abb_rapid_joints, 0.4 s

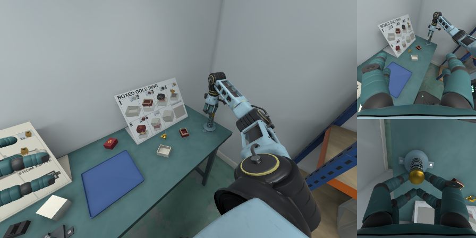R joints 45 66 -18 59 -120 105 60, 439 -621 115, 0 1 -100, -14 99 1, 23, tips 18 -19 130, 19 20 131, -19 6 126, -19 -5 126. L joints 48 31 -6 137 -91 88 -71, 368 56 391, 32 -86 -40, -89 -41 17, 112, tips 19 66 131, 19 -66 131, -19 -66 131, -19 66 131. Torso joints 702. Base. Camera 117 -60 563, 58 -52 -63, -67 -74 0
T_ROB_R: MoveAbsJ [44.8,66.4,-18.1,58.6,-119.8,104.6,59.8], vmax, fine, tool0;
T_ROB_R: g_MoveTo 22.6;
T_ROB_R: Set_thumb [18.1,-19.0,129.9];
T_ROB_R: Set_index [18.6,19.8,130.8];
T_ROB_R: Set_middle [-18.6,5.6,125.8];
T_ROB_R: Set_ring [-18.6,-5.2,125.8];
T_ROB_L: MoveAbsJ [47.7,30.9,-6.2,137.5,-90.9,88.3,-70.9], vmax, fine, tool0;
T_ROB_L: g_MoveTo 111.7;
T_ROB_L: Set_thumb [18.6,66.1,131.0];
T_ROB_L: Set_index [18.6,-66.2,131.0];
T_ROB_L: Set_middle [-18.6,-66.2,131.0];
T_ROB_L: Set_ring [-18.6,66.2,131.0];
Set_torso [701.7];
Set_base [0.0,0.0,0.0];

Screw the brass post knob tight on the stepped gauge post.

T_ROB_R: MoveAbsJ [44.5,64.6,-12.4,55.4,-125.8,105.7,117.6], vmax, fine, tool0;
T_ROB_R: g_MoveTo 7.8;
T_ROB_R: Set_thumb [18.2,-0.9,122.6];
T_ROB_R: Set_index [18.6,-9.5,115.8];
T_ROB_R: Set_middle [-18.6,-8.2,117.6];
T_ROB_R: Set_ring [-18.6,8.3,117.7];
T_ROB_L: MoveAbsJ [47.8,30.9,-6.1,137.4,-90.8,88.3,-71.0], vmax, fine, tool0;
